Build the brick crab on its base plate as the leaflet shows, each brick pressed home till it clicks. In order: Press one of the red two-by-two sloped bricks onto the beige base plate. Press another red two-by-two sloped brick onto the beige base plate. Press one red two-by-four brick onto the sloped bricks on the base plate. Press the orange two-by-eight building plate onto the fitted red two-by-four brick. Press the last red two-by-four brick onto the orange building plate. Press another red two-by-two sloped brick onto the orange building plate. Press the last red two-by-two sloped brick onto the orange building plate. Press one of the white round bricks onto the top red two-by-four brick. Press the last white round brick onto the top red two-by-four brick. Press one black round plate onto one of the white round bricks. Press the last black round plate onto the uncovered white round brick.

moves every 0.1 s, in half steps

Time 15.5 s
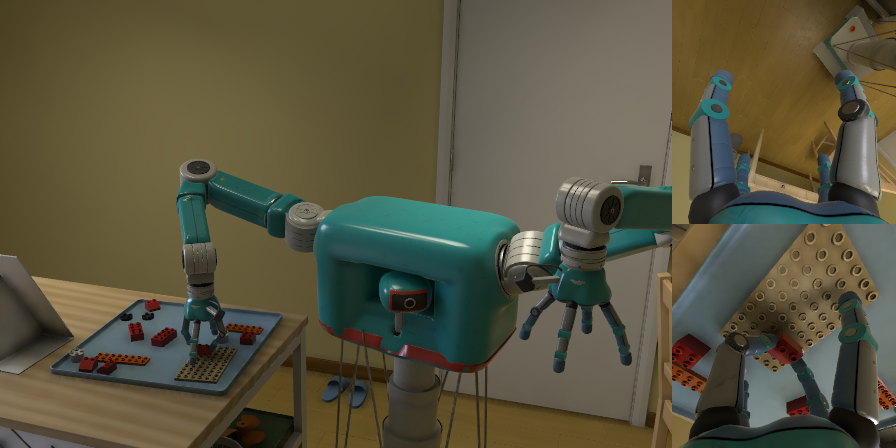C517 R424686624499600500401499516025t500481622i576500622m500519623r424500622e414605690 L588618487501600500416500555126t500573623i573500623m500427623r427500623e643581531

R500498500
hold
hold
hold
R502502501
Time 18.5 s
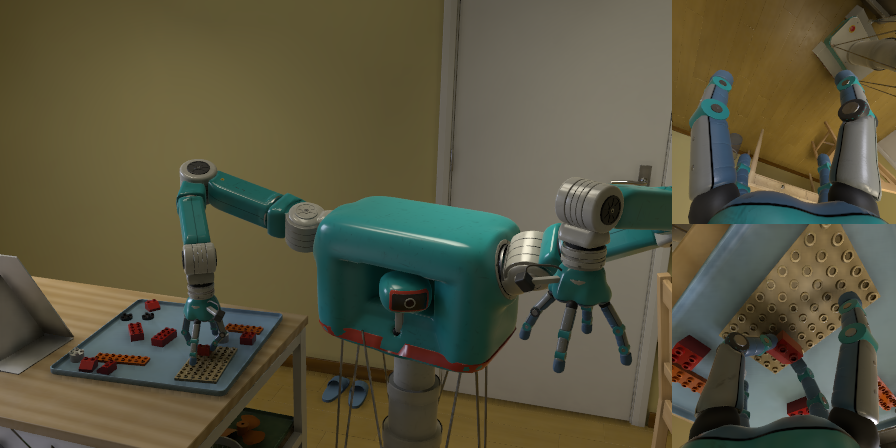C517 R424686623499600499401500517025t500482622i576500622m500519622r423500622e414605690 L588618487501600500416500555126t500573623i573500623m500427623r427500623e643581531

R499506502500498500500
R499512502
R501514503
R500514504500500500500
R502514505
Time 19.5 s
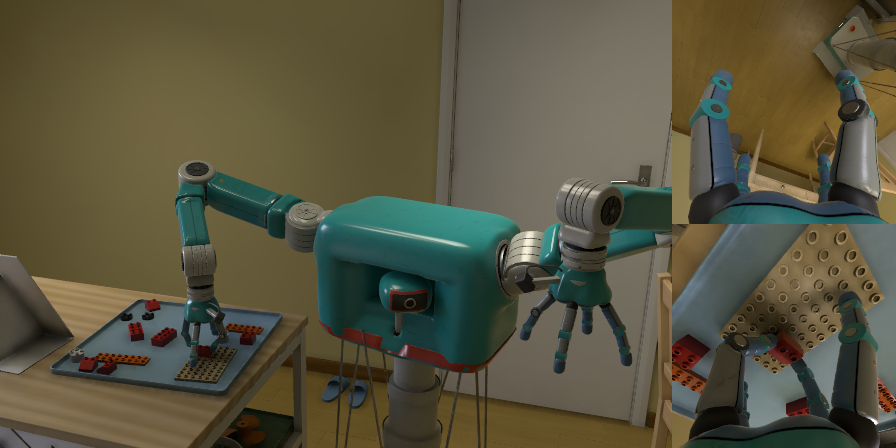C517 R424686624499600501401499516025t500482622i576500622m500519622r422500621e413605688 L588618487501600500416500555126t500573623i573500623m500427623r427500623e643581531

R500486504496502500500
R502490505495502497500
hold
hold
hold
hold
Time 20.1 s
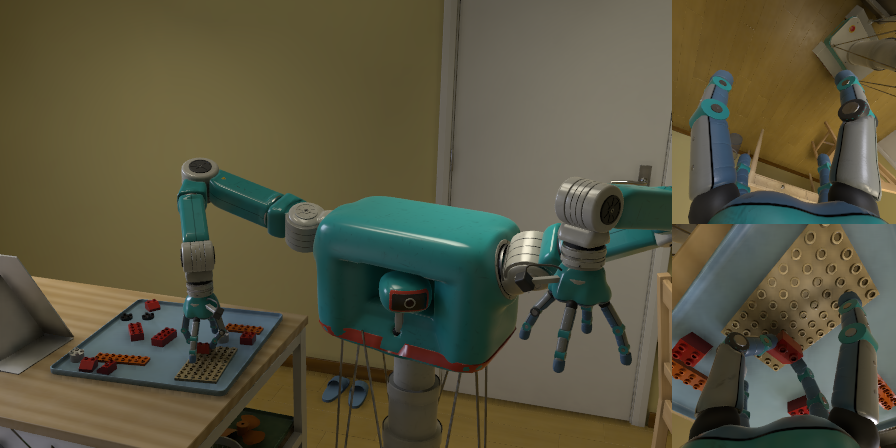C517 R424685624501600499401501517025t500482622i576500622m500519622r423500622e415604691 L588618487501600500416500555126t500573623i573500623m500427623r427500623e643581531

hold
R501502498501500503500
R502504497502500505500
hold
hold
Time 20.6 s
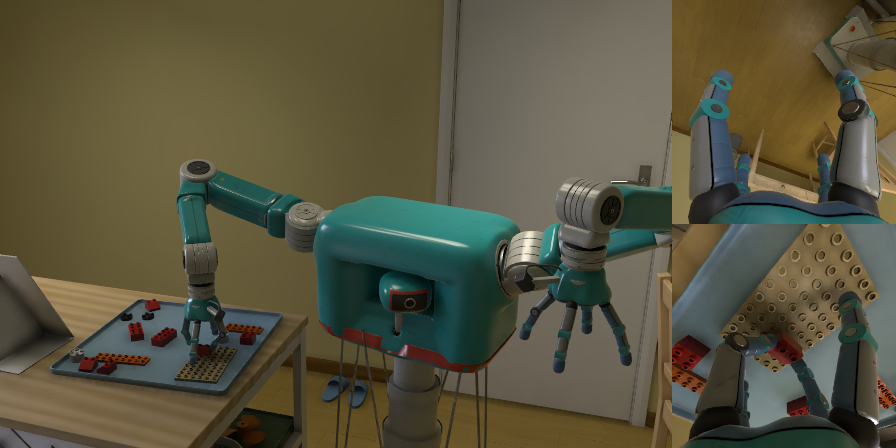C517 R424686624499600499401499517025t500482622i576500622m500519622r423500622e414605690 L588618487501600500416500555126t500573623i573500623m500427623r427500623e643581531

hold
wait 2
R500502500
R500508500501498498500
R500512500
R501514503
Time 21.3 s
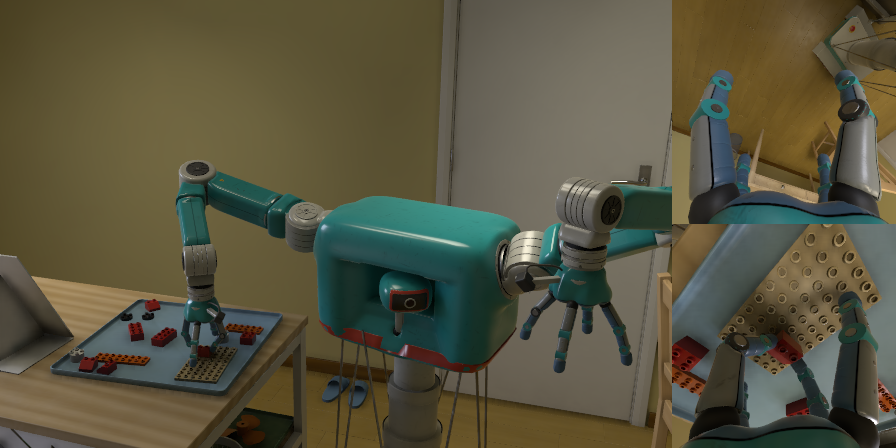C517 R424687623499600500401499516025t500482622i576500622m500519622r421500620e413605688 L588618487500600500416500555126t500573623i573500623m500427623r427500623e643581531

R500514504
R499514506
hold
hold
R498492503
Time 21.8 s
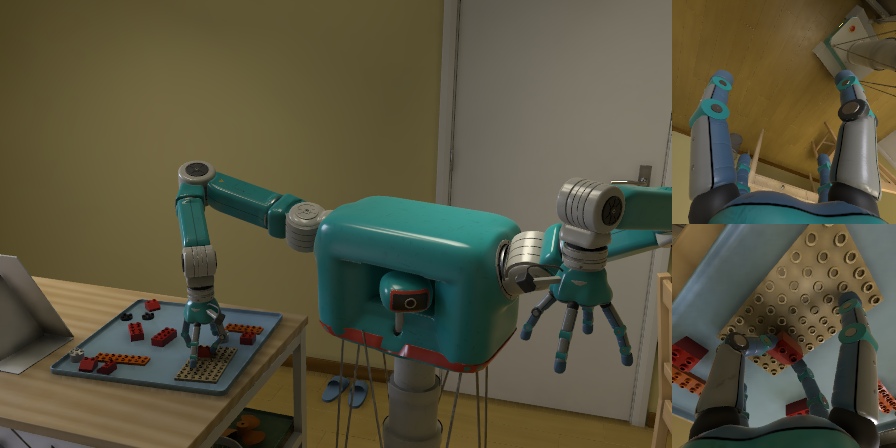C517 R424687623499600501401499516025t500481622i576500622m500519622r421500620e413606688 L589618487500600500416500555126t500573623i573500623m500427623r427500623e643581531

R499486506
R502486505496502500500
R503490506497502498500
hold
hold
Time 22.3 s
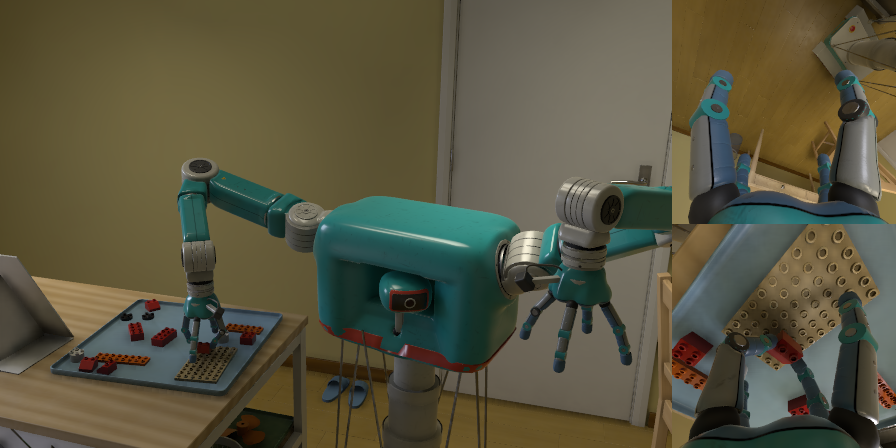C517 R424685624500600499401500517025t500481622i576500622m500519622r423500622e415604691 L588618487501600500416500555126t500573623i573500623m500427623r427500623e643581531

hold
hold
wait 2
R501502498499500502500
R502504497
R502502497501498503500
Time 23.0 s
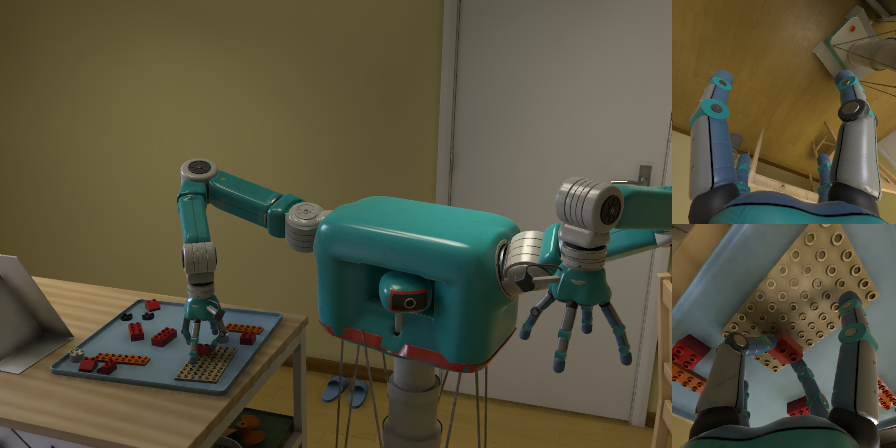C517 R424686624499600499401500517025t500481622i576500622m500519622r423500622e415605690 L588618487501600500416500555126t500573623i573500623m500427623r427500623e643581531

hold
R500498500
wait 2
R502500501
R502502501501502498500
R500504500
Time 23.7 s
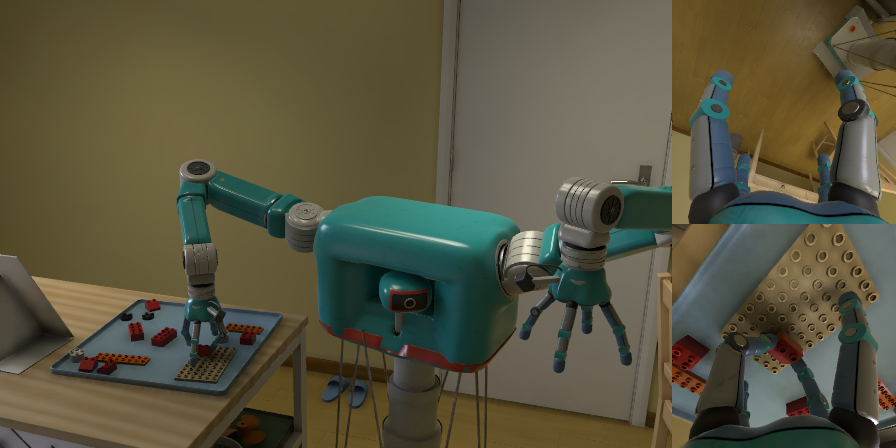C517 R424686624499600500401499517025t500481622i576500622m500519622r423500622e414605689 L588618487500600500416500555126t500573623i573500623m500427623r427500623e643581531

R499506502
hold
hold
hold
R501500503
R502498501
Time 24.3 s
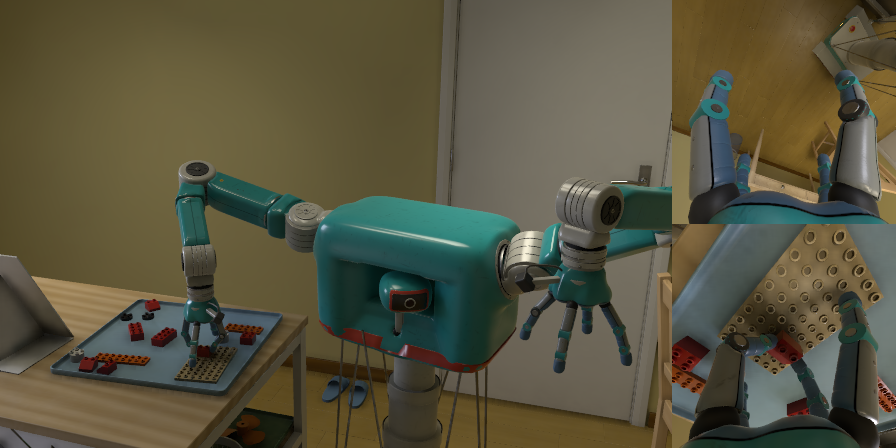C517 R424687623500600501401499517025t500481622i576500622m500519622r421500621e413605689 L588618487500600500416500555126t500573623i573500623m500427623r427500623e643581531

hold
R499498502
R496496502
R499500502
R500502500
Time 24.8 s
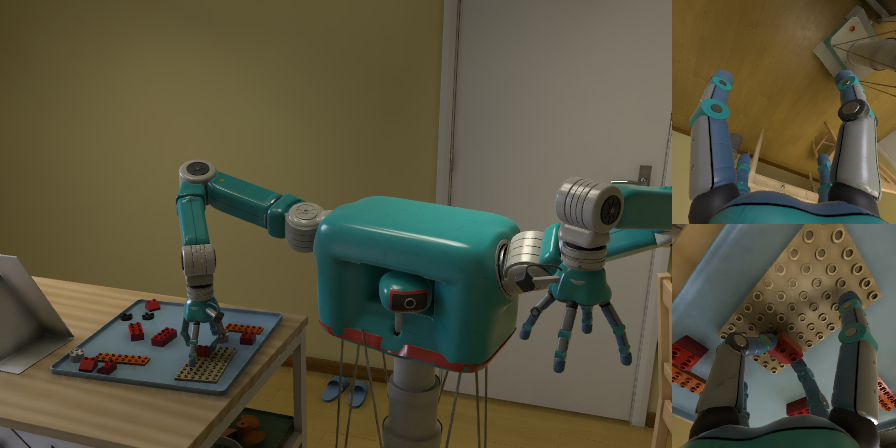C517 R424686624499600500401499517025t500481622i576500622m500519622r421500621e414605689 L588618487500600500416500555126t500573623i573500623m500427623r427500623e643581531

R501502498
R502502501
R502502501
R500504500
hold
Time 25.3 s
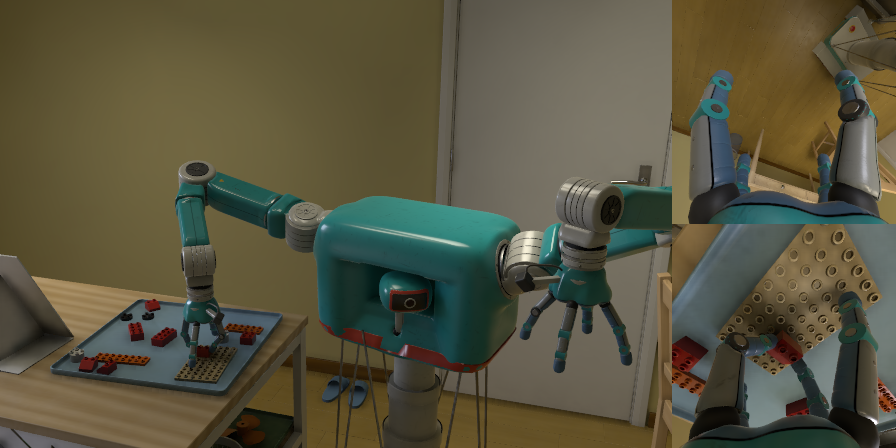C517 R424687623499600501401499517025t500482622i576500622m500519622r420500620e413606689 L588618487500600500416500555126t500573623i573500623m500427623r427500623e643581531

hold
hold
hold
R500506500503498499500
R500506500508498498500
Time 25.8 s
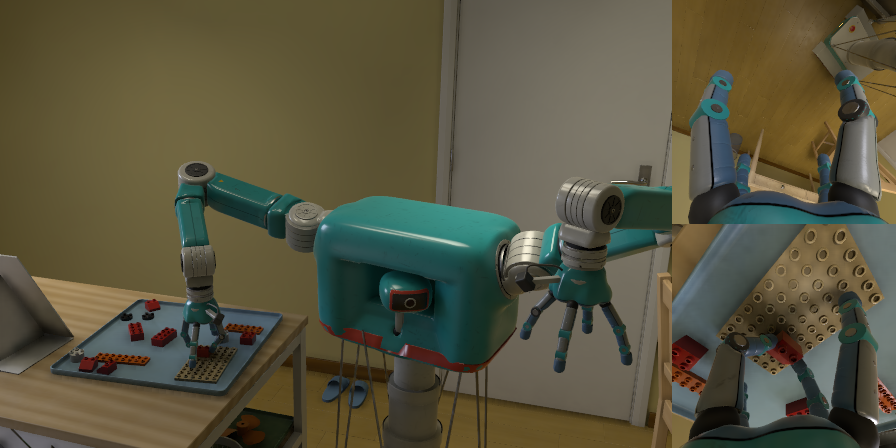C517 R424687623500600503401499516025t500482622i576500622m500519622r422500621e413606688 L589618487500600500416500555126t500573623i573500623m500427623r427500623e643581531

R500506500511500497500
R499508502508500498500
hold
R501510503
R501512503
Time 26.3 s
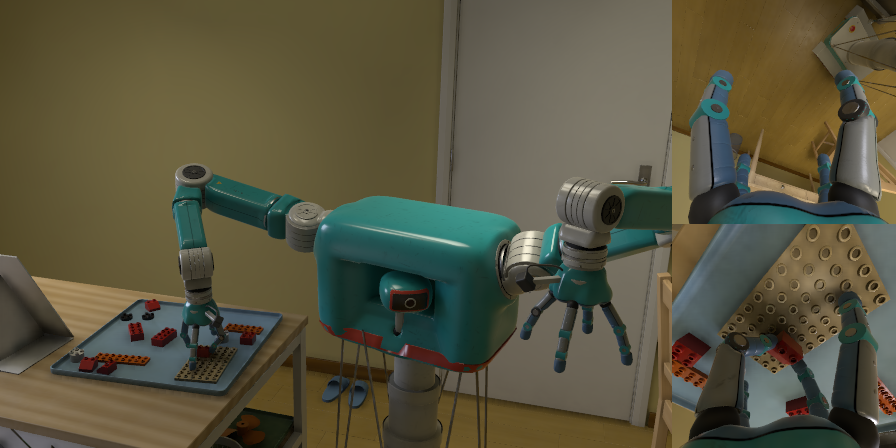C517 R424687623501600507401500516025t500482621i576500622m500519622r423500622e412607685 L589618487500600500416500555126t500573623i573500623m500427623r427500623e643581531

R500512504
R500514504
hold
R501512503
R501508503
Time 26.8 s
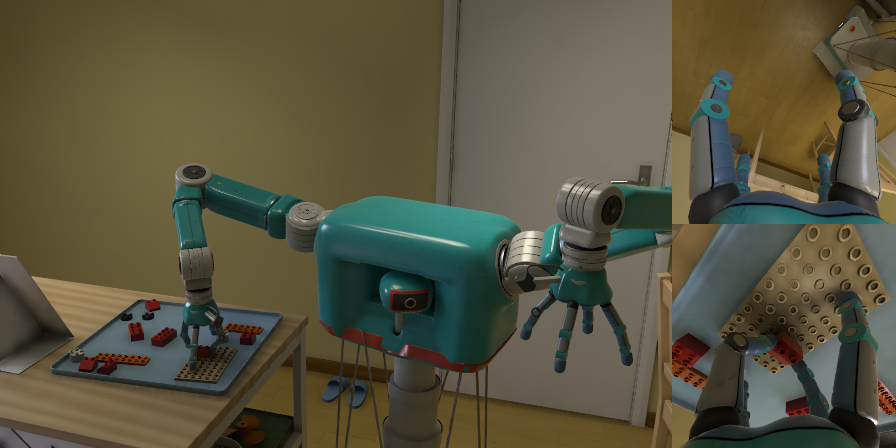C517 R424687623501600507401500516025t500482621i576500622m500519622r423500622e412607685 L589618487500600500416500555126t500573623i573500623m500427623r427500623e643581531

R501506503
R501506503
R501504503
hold
hold
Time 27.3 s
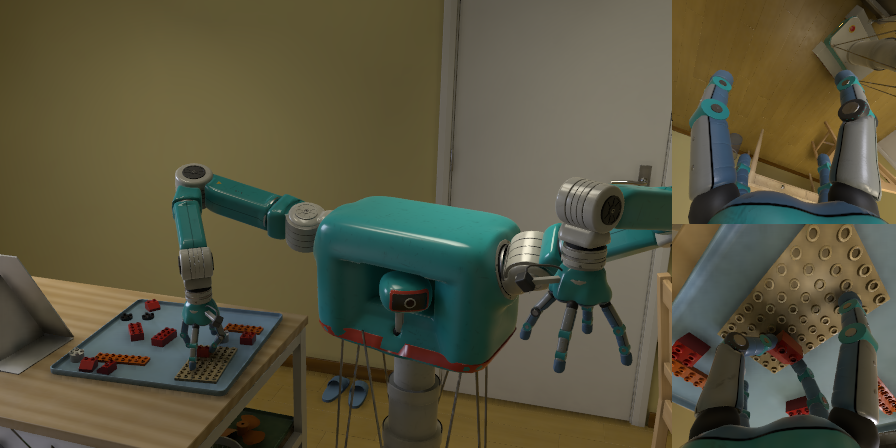C517 R424687623501600507401500516025t500481621i576500622m500519622r423500622e412607685 L588618487500600500416500555126t500573623i573500623m500427623r427500623e643581531

hold
R501502503
R502500501
hold
R499500502
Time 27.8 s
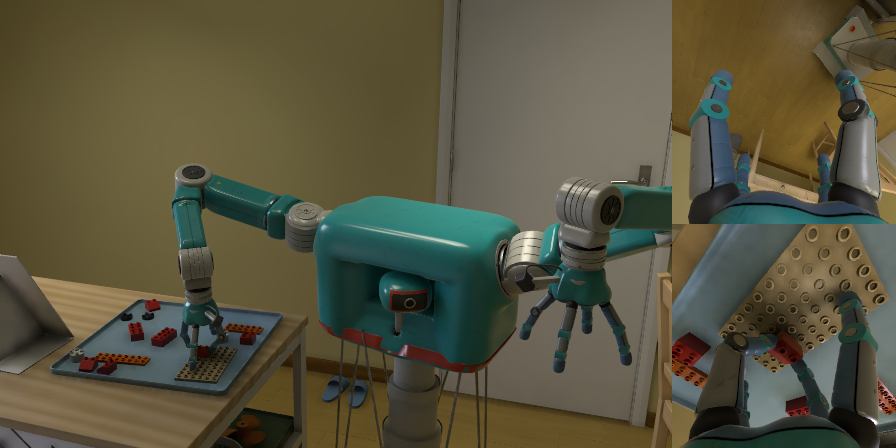C517 R424687623501600507401500516025t500481621i576500622m500519622r423500622e412607685 L588618487500600500416500555126t500573623i573500623m500427623r427500623e643581531

R499498502
hold
R500496504
R502496505
R502500504
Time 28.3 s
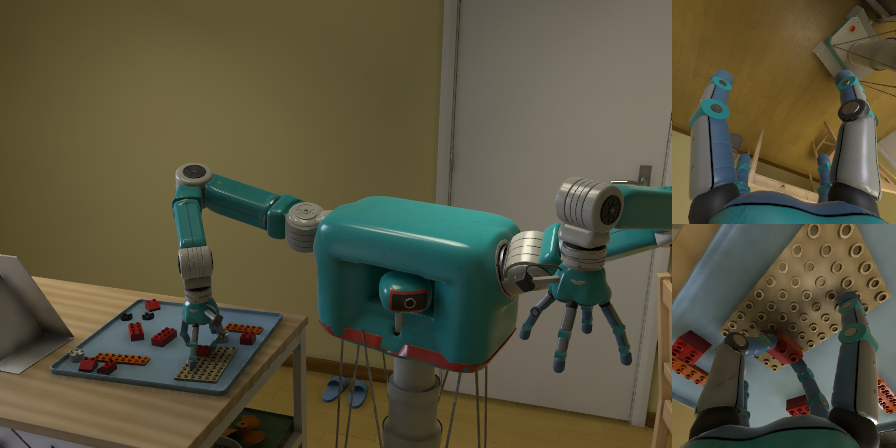C517 R424686624501600507401500516025t500481621i576500622m500519622r423500622e412606686 L588618487501600500416500555126t500573623i573500623m500427623r427500623e643581531

R502504501
R502506501
hold
R499504497500500500500 L500498500
R502502497
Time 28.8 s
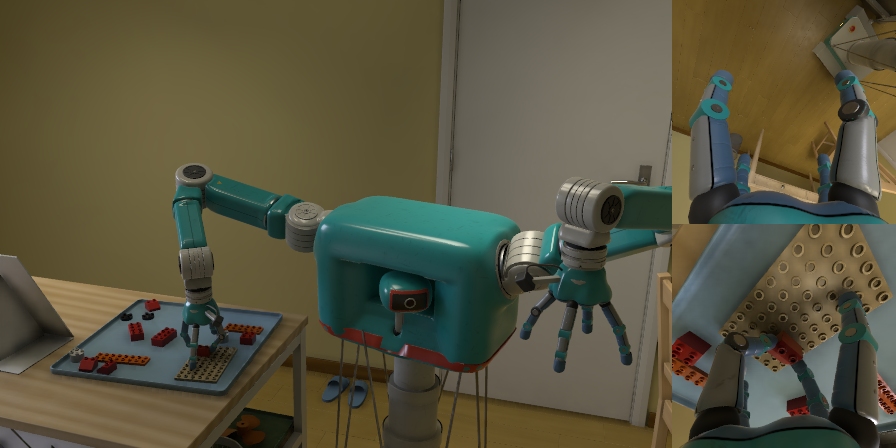C517 R424687624501600507401499516025t500481621i576500622m500519622r423500622e412607686 L589618487500600500416500555126t500573623i573500623m500427623r427500623e643581531

R505500496
R502500497
R502496497
R503496499
R502500501
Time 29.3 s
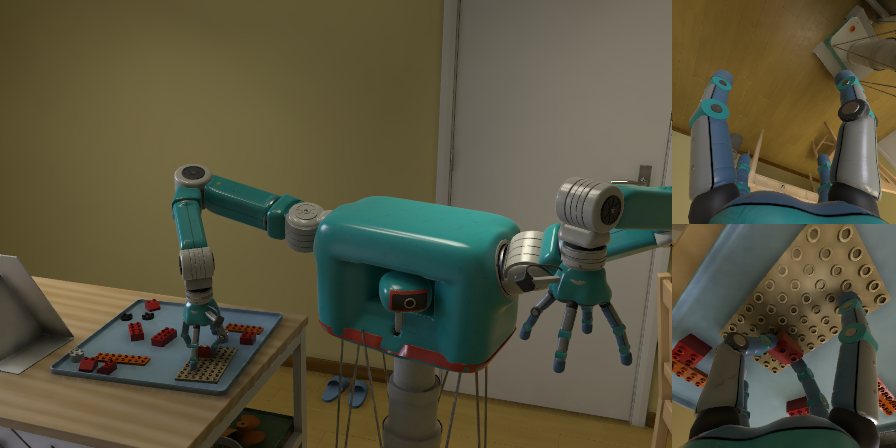C517 R424687623501600507401500516025t500481621i576500622m500519622r423500622e412607685 L588618487501600500416500555126t500573623i573500623m500427623r427500623e643581531

R501502503
R501504503
R501506503
R499506502
R499502502
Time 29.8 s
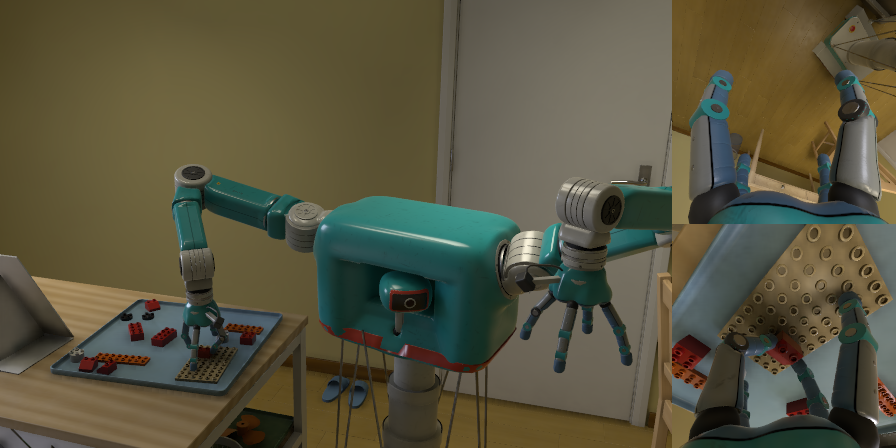C517 R424687623501600507401500516025t500481621i576500622m500519622r423500622e412607685 L588618487500600500416500555126t500573623i573500623m500427623r427500623e643581531

R497500501
hold
hold
R499502502
R499504502
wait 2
R496502500
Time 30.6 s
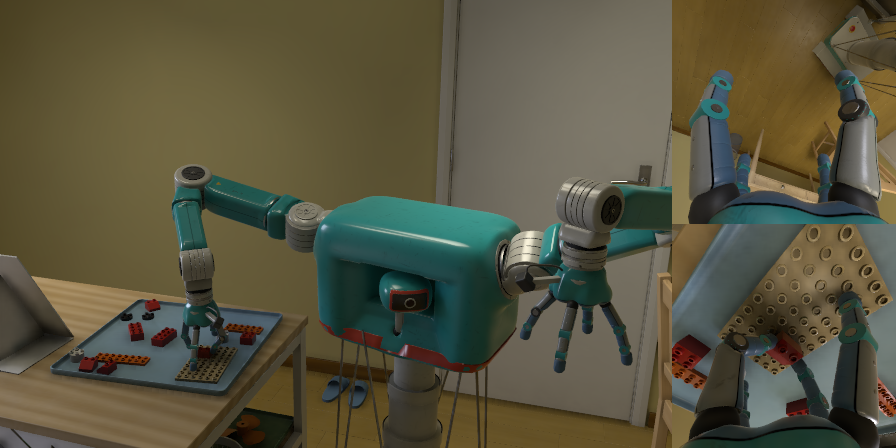C517 R424687623501600507401500516025t500481621i576500622m500519622r423500622e411607685 L589618487500600500416500555126t500573623i573500623m500427623r427500623e643581531

R495500502
R496502502
hold
R501504503
hold
R499504502
R496502502
R498500503
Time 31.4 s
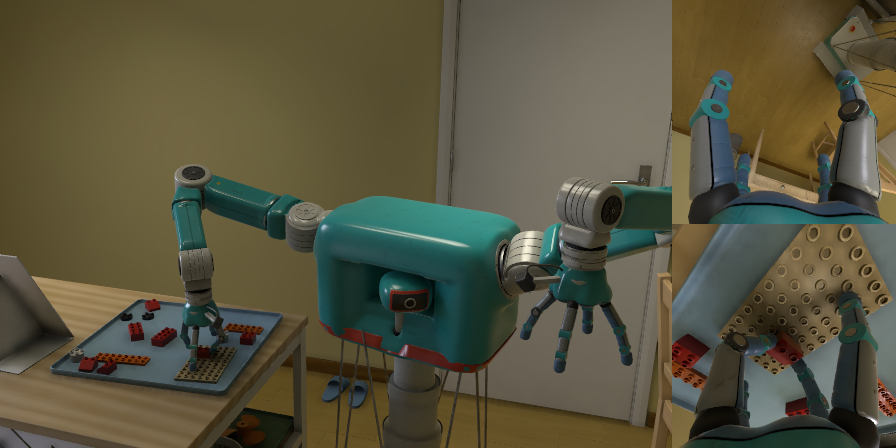C517 R424687623501600507401500516025t500481621i576500622m500519622r423500622e412607685 L589618487500600500416500555126t500573623i573500623m500427623r427500623e643581531

R498502503
hold
R500504504
R501506503
R498504503
R497502505
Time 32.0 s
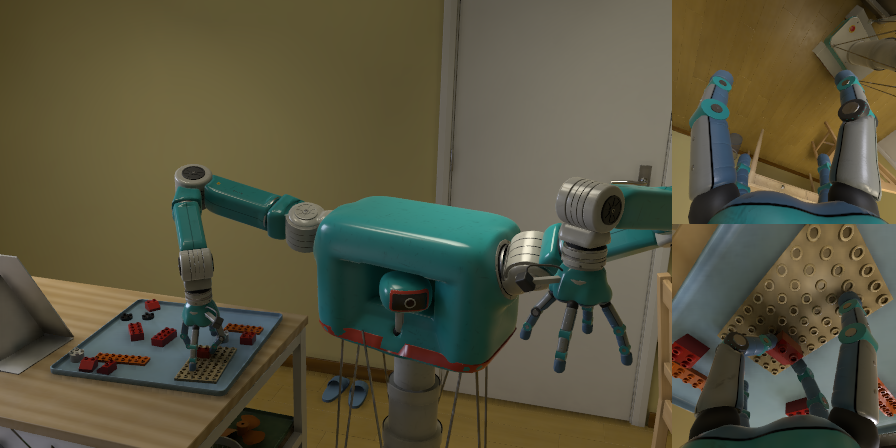C517 R424687623501600507401500516025t500481621i576500622m500519622r423500622e412607685 L589618487500600500416500555126t500573623i573500623m500427623r427500623e643581531

hold
R500502504
hold
R500504504
hold
R499502506
R500500504
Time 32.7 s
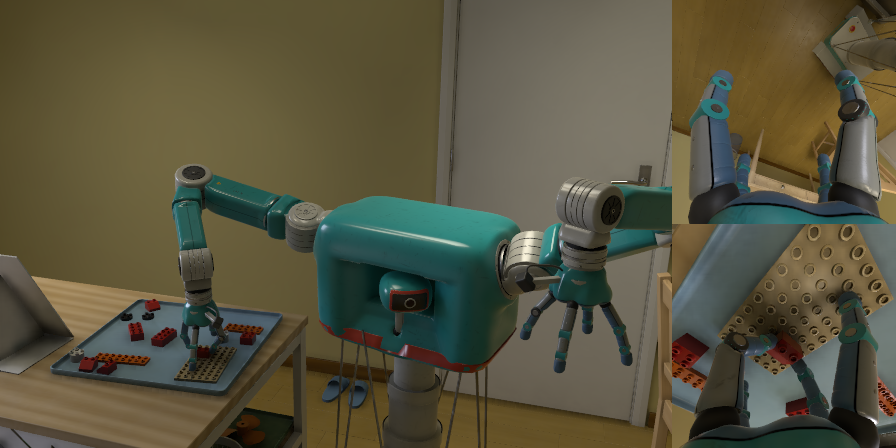C517 R424687624501600507401500516025t500481621i576500622m500519622r423500622e412607686 L588618487500600500416500555126t500573623i573500623m500427623r427500623e643581531

R501502503
R501504503
hold
R501506503
hold
R502502505
R502502504
R502502501
R502504501
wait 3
R504500500
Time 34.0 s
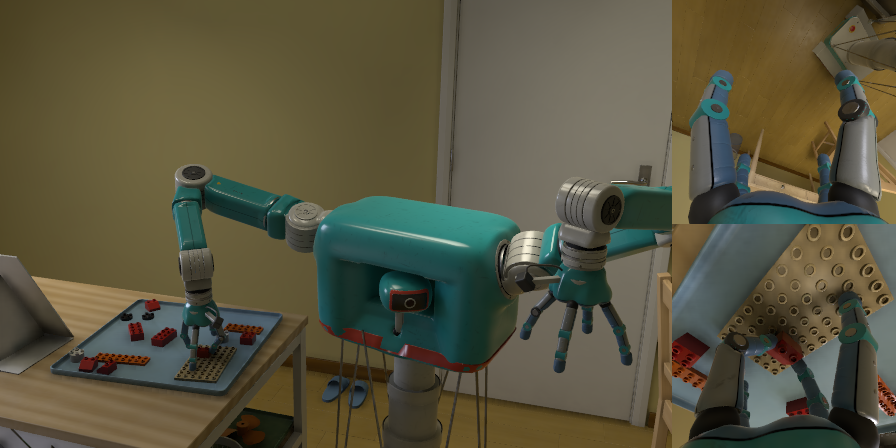C517 R424688624501600507401499516025t500481621i576500622m500519622r423500622e412607685 L588618487500600500416500555126t500573623i573500623m500427623r427500623e643581531

hold
R502502501
R501504503
hold
R501506503
R502504501
R503502499
R502502501
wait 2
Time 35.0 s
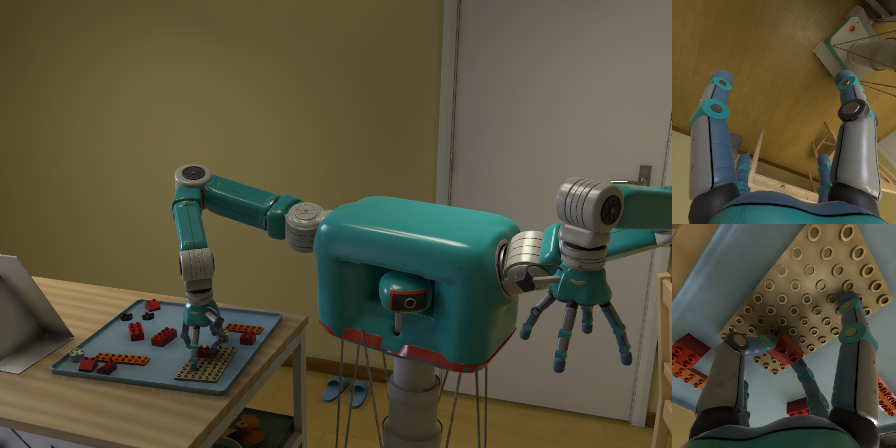C517 R424688624501600507401499516025t500481621i576500622m500519622r423500622e412607685 L588618487500600500416500555126t500573623i573500623m500427623r427500623e643581531

R502504501
hold
R503502499
R501502498
hold
R500502500
hold
R499504502
R500504500
R499502497
R498500499
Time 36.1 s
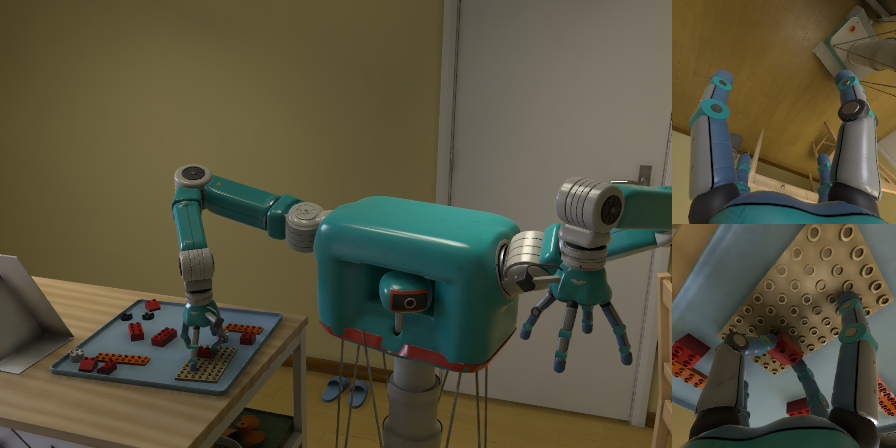C517 R424688623501600507401500516025t500481621i576500622m500519622r423500622e412607685 L588618487500600500416500555126t500573623i573500623m500427623r427500623e643581531

R498502499
R499504502
R499504502
hold
R498504499
R496502500
R497502501
hold
R499502502
R499504502
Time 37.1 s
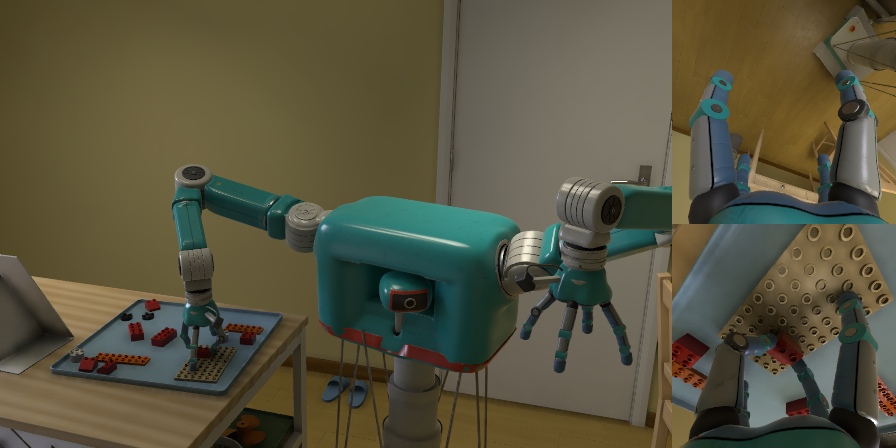C517 R424688623501600507401500516025t500481621i576500622m500519622r423500622e412607685 L589618487500600500416500555126t500573623i573500623m500427623r427500623e643581531

hold
R497502501
R495500502
R494502499
R497498501
R499498502
hold
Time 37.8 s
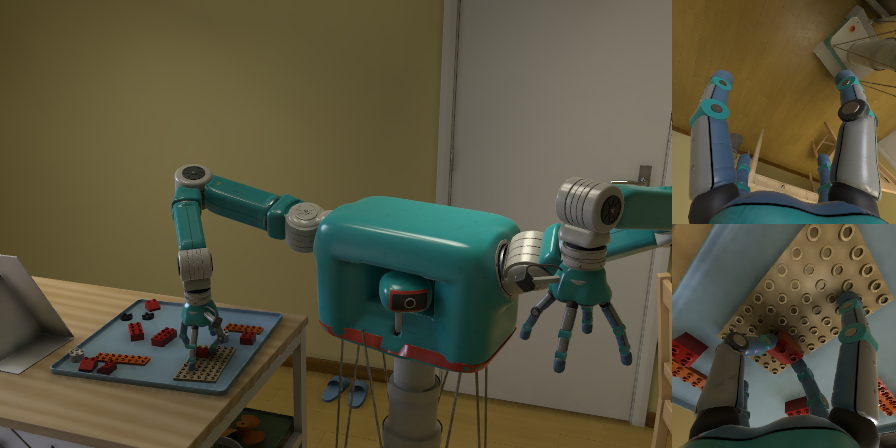C517 R423687623501600507401500516025t500481621i576500622m500519622r423500622e412607685 L588618487501600500416500555126t500573623i573500623m500427623r427500623e643581531

R502496504
R503498502
R503502502
R502504501
R502504501
hold
R504502500
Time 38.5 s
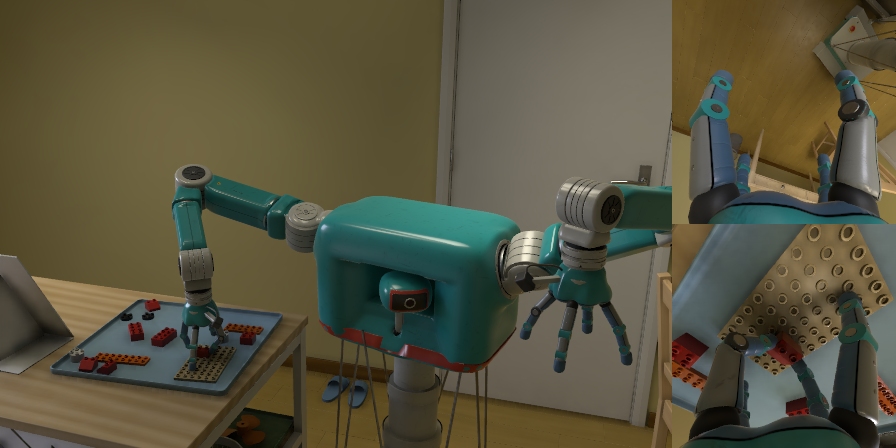C517 R424688624500600507401499516025t500481621i576500622m500519622r423500622e412607685 L588618487500600500416500555126t500573623i573500623m500427623r427500623e643581531

R505500498
hold
R503500499
R500498500
R500500500
R502502501
R502502501
R500504500
hold
R499500502
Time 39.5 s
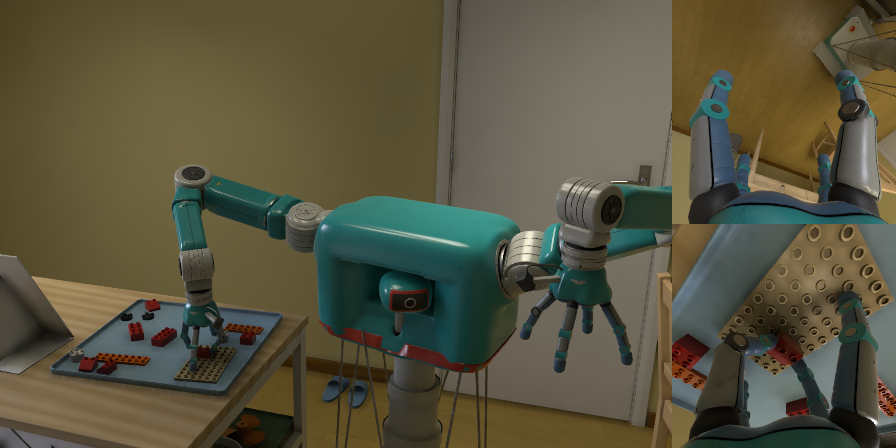C517 R424687623501600507401500516025t500481621i576500622m500519622r423500622e411607685 L588618487500600500416500555126t500573623i573500623m500427623r427500623e643581531

R500500500
R500500500
R500498500
hold
R498500499
hold
R499502502
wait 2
R499504502
R499510502
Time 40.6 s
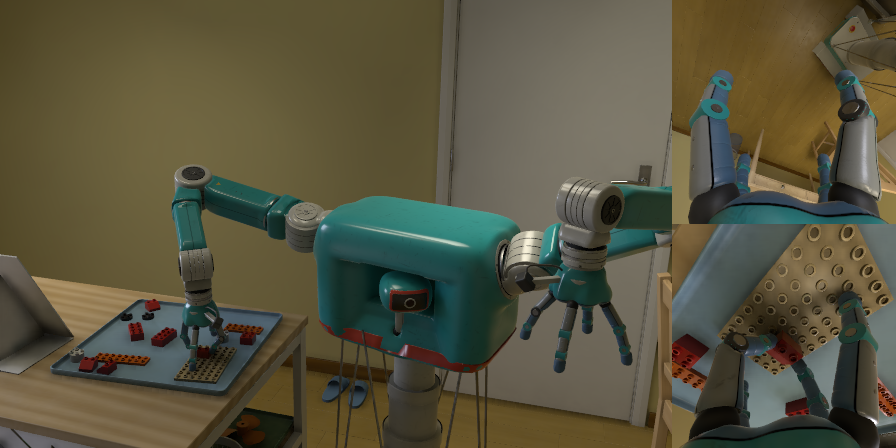C517 R424688623501600507401500516025t500481621i576500622m500519622r423500622e411607685 L589618487500600500416500555126t500573623i573500623m500427623r427500623e643581531

R499514502
R499516502
R499518502
R499518502
hold
Ri501500499m500460468
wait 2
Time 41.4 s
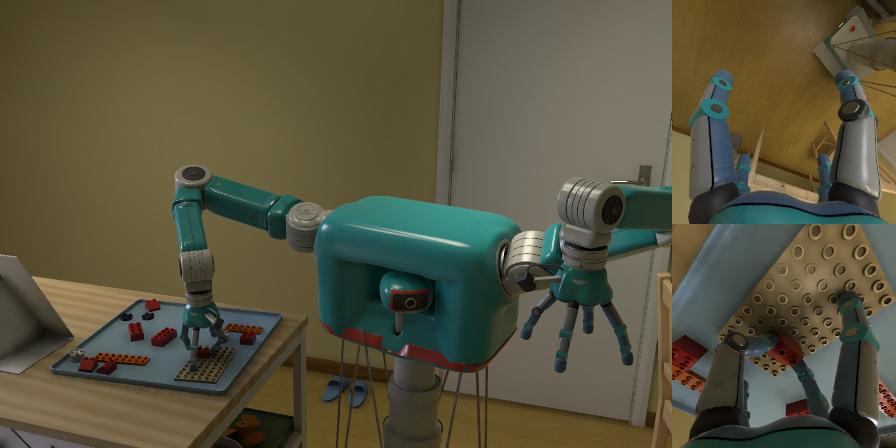C517 R424688623500600507401499516024t500481621i576500622m500519622r423500622e411608685 L589618487500600500416500555126t500573623i573500623m500427623r427500623e643581531

R497498501t500516492i501500500m500476487
R499496502t500499500i499500501m500499500
R499498502t500499500i499500501m500501500
R501496503t500498500m500502500
R501490503t500497500m500503500
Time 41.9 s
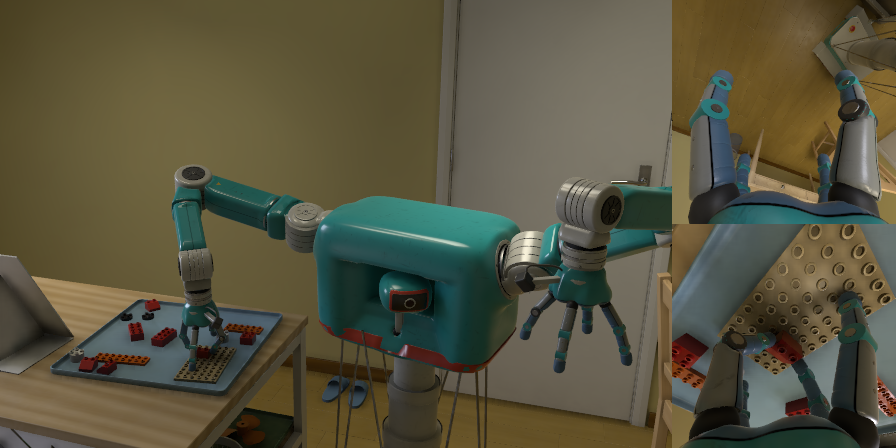C517 R424688623501600507401500516030t500479622i576500622m500521623r423500622e412607685 L588618487500600500416500555126t500573623i573500623m500427623r427500623e643581531

R500482500
R497460498500498500500t500498499
R486444497500490500500t500499500i507500496m500503500r494500497
R458454490498468499500t500498501i513500492m500504500r489500493
R431474479499444497500t500497501i513500492r489500493
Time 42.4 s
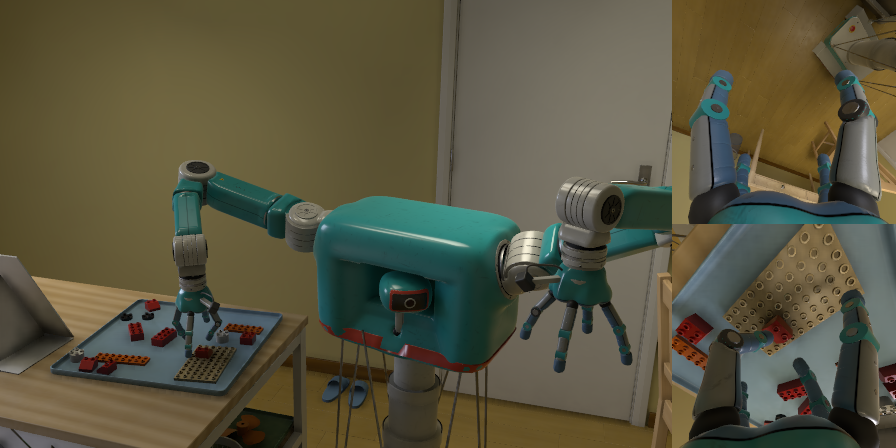C517 R419678622500600507400500505036t500475622i581500620m500525623r419500620e413605687 L589618487500600500416500555126t500573623i573500623m500427623r427500623e643581531

R417490476499432497500i511500493r489500493
R413496476498430496500t500498501i510500493r490500493
R413498476497430498500i507500494r492500494
R414500477497430498500i505500496r495500496
R414502477497430498500i503500497
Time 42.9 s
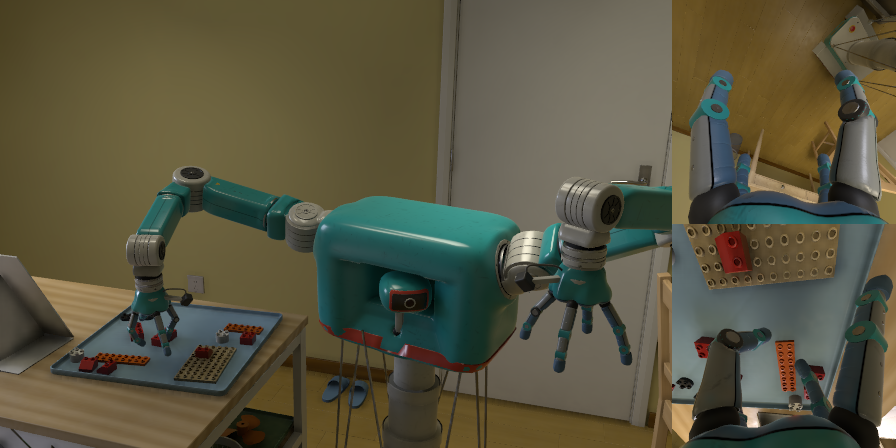C517 R396677616500600505417503444041t500472623i593500611m500527623r406500611e410608681 L588618487500600500416500555126t500573623i573500623m500427623r427500623e643581531

R413500476495430497500
R416500478495434497500i503500497e488510464
R426500481496440500500i502500498e490508465
R444504485496454500500e492512470
R462508490497470501500e492518477
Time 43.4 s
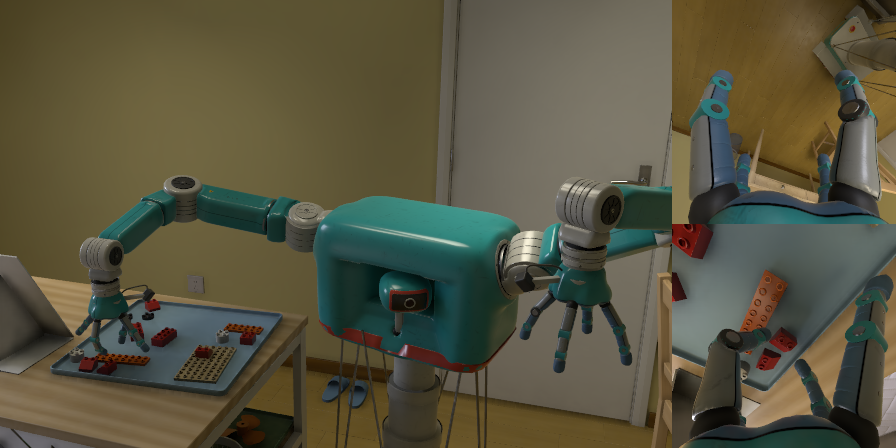C517 R375678610501600501460502408042t500472623i593500611m500527623r404500609e407611672 L588618487500600500416500555126t500573623i573500623m500427623r427500623e643581531

R481506496499484502500i502500498e495512488
hold
hold
Ri502500498
hold
Ri502500498
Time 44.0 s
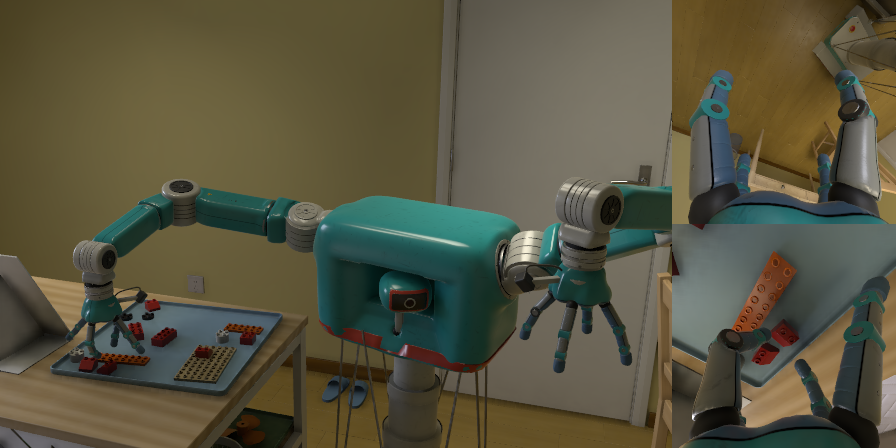C517 R372679609500600501466501406042t500472623i591500613m500527623r404500609e406613671 L588618487501600500416500555126t500573623i573500623m500427623r427500623e643581531

Ri504500496
hold
R500500500t500502500m500498501
R500518500498502499500t500506498i504500497m500493498
R503536499497504501500t500502500i504500496m500498501
R503540499t500507498i503500497m500491497r501500500
R502534501t500498501i503500498m500502501r500500499
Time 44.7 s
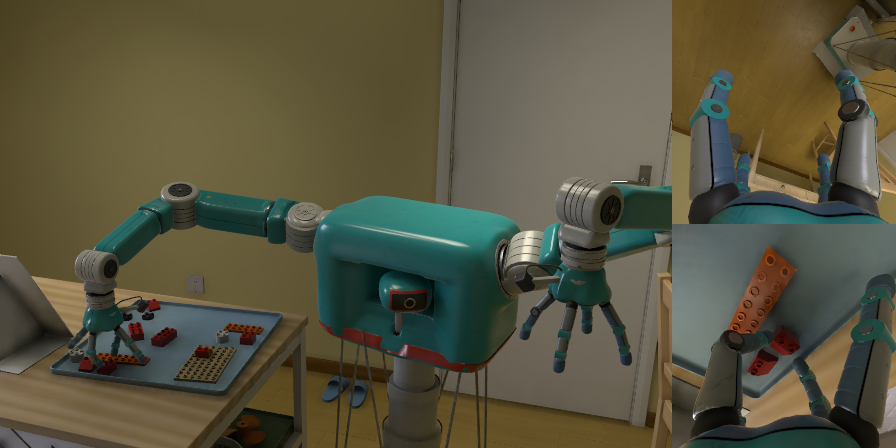C517 R373686609500600500465500406033t500476623i594500610m500523623r404500609e406615670 L588618487501600500416500555126t500573623i573500623m500427623r427500623e643581531

R500518500r499500499
hold
Rr499500500
R502498501i501500499
hold
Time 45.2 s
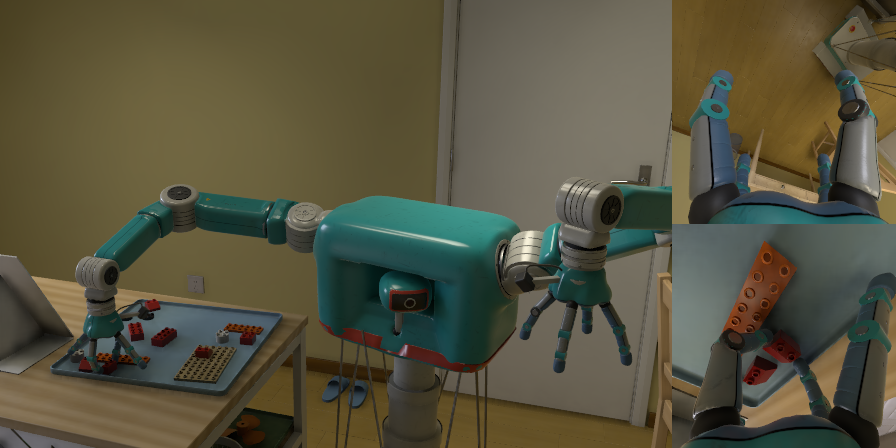C517 R373688609500600500465500406037t500475623i595500610m500525623r403500608e406616670 L588618487501600500416500555126t500573623i573500623m500427623r427500623e643581531

hold
hold
Rt500505500i501500499m500495500
hold
Rt500506500m500495500
Rt500506500m500495500
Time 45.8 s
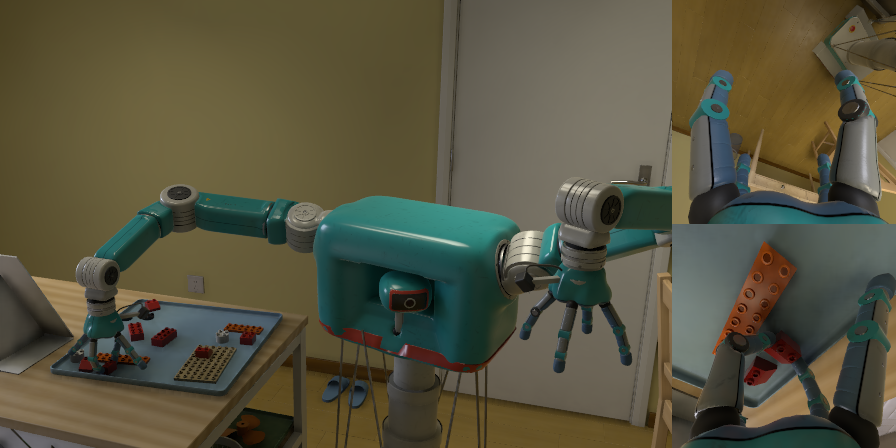C517 R373688609500600500465500406029t500479624i594500610m500522624r404500609e406616670 L588618487501600500416500555126t500573623i573500623m500427623r427500623e643581531

Rt500507497m500491496
Rt500518489i499500501m500473484r502500502
Rt500528480i497500503m500461469r505500504
Rt500530478i494500505m500459466r507500506
R502482501i493500505
R502458501t500528480i494500504r505500504
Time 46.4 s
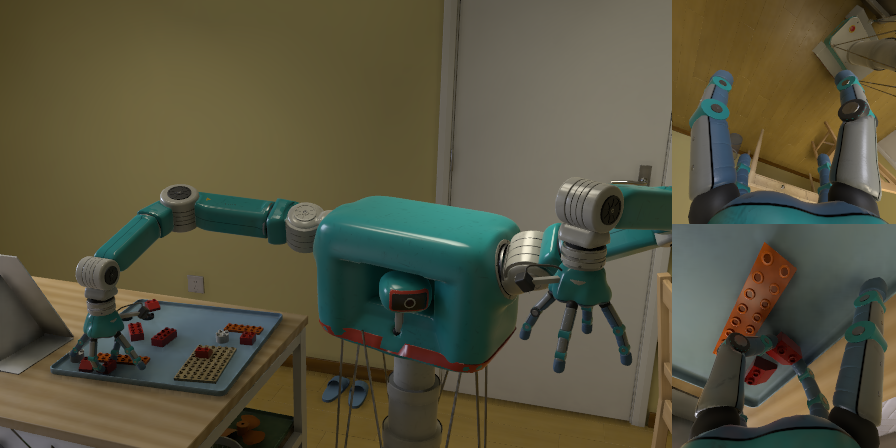C517 R373687609500600500465500406025t500482622i590500614m500520622r409500613e406616670 L588618487501600500416500555126t500573623i573500623m500427623r427500623e643581531

R515446502500484500500i496500503r505500504
R540452502500454500500i494500504
R558468503498434499500
R570486503498426499500i497500502r502500501
R574496503500424500500
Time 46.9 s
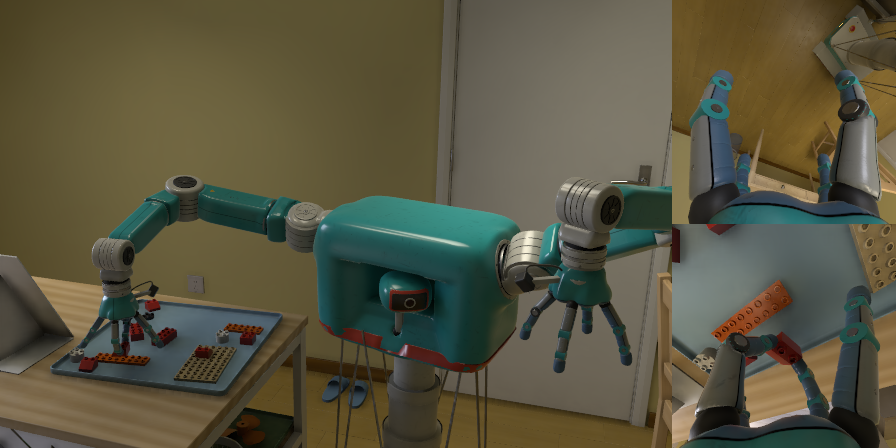C517 R384678609500600499508499400025t500482622i582500619m500520622r414500617e408611676 L588618487501600500416500555126t500573623i573500623m500427623r427500623e643581531

R574498503500424500500e507484516
R574496503501424498500t500528481m500459466r503500502
R576496504501424498500r504500502
R576498504500424500500
R574498503498424499500
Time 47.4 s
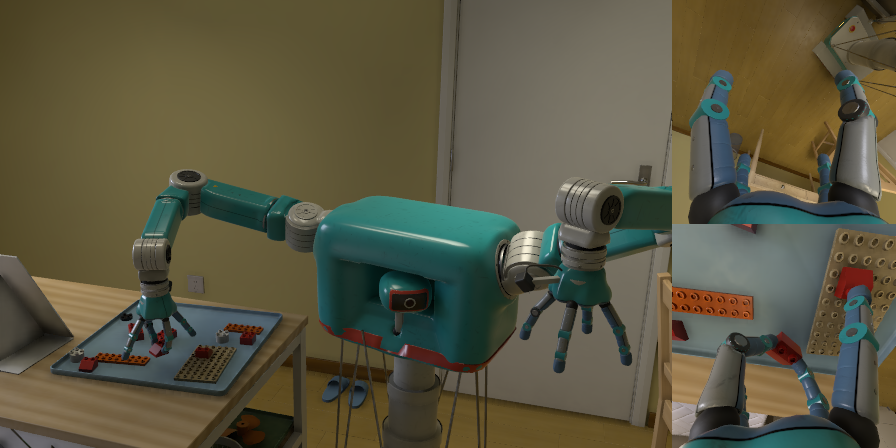C517 R404678609500600500572500431025t500482622i583500619m500520622r419500619e409608679 L588618487501600500416500555126t500573623i573500623m500427623r427500623e643581531

R574500503498424499500r503500501
R572506502500424500500r504500502
R559516501501440498500
R536530502501466498500
R517528503501486498500
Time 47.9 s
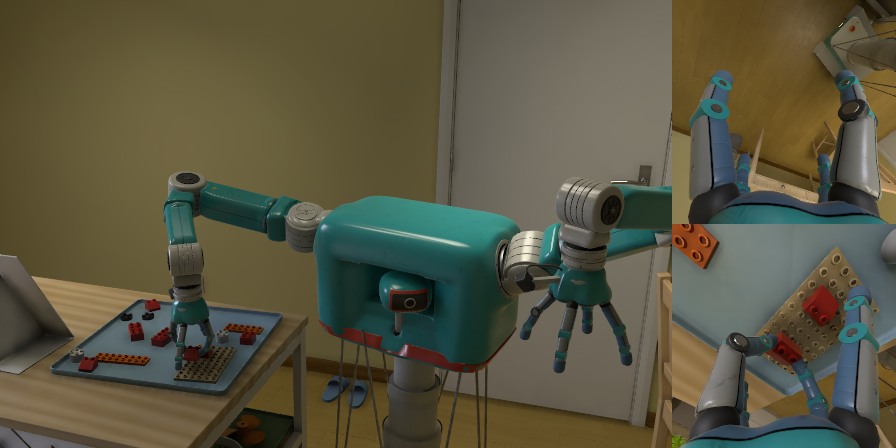C517 R421682610500600501598500481025t500482622i583500619m500520622r423500621e408610678 L588618487501600500416500555126t500573623i573500623m500427623r427500623e643581531

R505512503500496500500
hold
R500498500
hold
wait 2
R500504500
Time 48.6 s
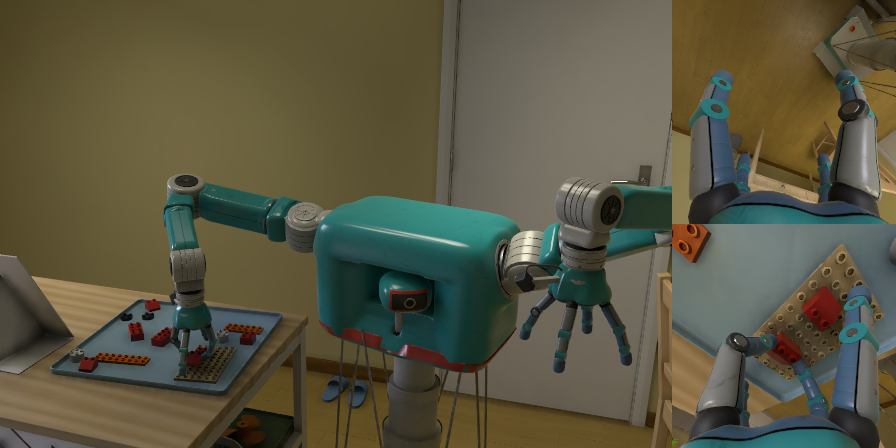C517 R421684610500600501599500483025t500482622i583500619m500520622r423500622e408611677 L588618487501600500416500555126t500573623i573500623m500427623r427500623e643581531

R498510499497500501500
hold
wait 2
R500498500
hold
hold
